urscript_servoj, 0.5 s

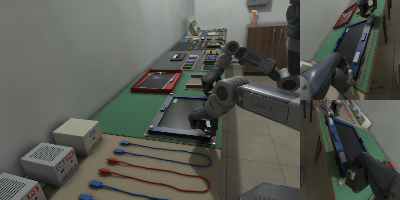R joints 72 11 -69 114 35 -88 -36, 409 -162 21, 0 0 -100, 72 69 0, 2, tips 18 34 106, 19 58 108, 7 44 64, -10 41 57, -22 41 51. L joints 74 63 -108 114 57 -49 2, 407 163 22, 0 0 -100, -73 69 0, 2, tips 17 -34 106, 19 -57 108, 6 -44 64, -10 -41 57, -22 -41 51. Torso joints 552. Base. Camera 357 760 444, 34 -84 -42, -94 -33 -10
servoj([1.2519, 0.1979, -1.2027, 1.9862, 0.6142, -1.5368, -0.6275]) # right
rq_move(251) # right
set_thumb([0.018, 0.034, 0.106]) # right
set_index([0.019, 0.058, 0.108]) # right
set_middle([0.007, 0.044, 0.064]) # right
set_ring([-0.010, 0.041, 0.057]) # right
set_little([-0.022, 0.041, 0.051]) # right
servoj([1.2965, 1.1075, -1.8859, 1.9937, 0.9920, -0.8575, 0.0430]) # left
rq_move(250) # left
set_thumb([0.017, -0.034, 0.106]) # left
set_index([0.019, -0.057, 0.108]) # left
set_middle([0.006, -0.044, 0.064]) # left
set_ring([-0.010, -0.041, 0.057]) # left
set_little([-0.022, -0.041, 0.051]) # left
set_torso([0.552])
set_base([0.000, 0.000, 0.0000])

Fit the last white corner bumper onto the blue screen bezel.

servoj([1.2461, 0.2051, -1.2057, 1.9833, 0.6281, -1.5393, -0.6417]) # right
rq_move(255) # right
set_thumb([0.018, 0.039, 0.104]) # right
set_index([0.020, 0.053, 0.106]) # right
set_middle([0.007, 0.044, 0.063]) # right
set_ring([-0.010, 0.042, 0.056]) # right
set_little([-0.021, 0.041, 0.051]) # right
servoj([1.2934, 1.1205, -1.8916, 1.9895, 1.0258, -0.8356, 0.0091]) # left
rq_move(254) # left
set_thumb([0.018, -0.039, 0.104]) # left
set_index([0.019, -0.053, 0.105]) # left
set_ring([-0.010, -0.043, 0.056]) # left
set_little([-0.022, -0.042, 0.051]) # left
set_torso([0.551])
set_base([0.000, 0.000, 0.0001])
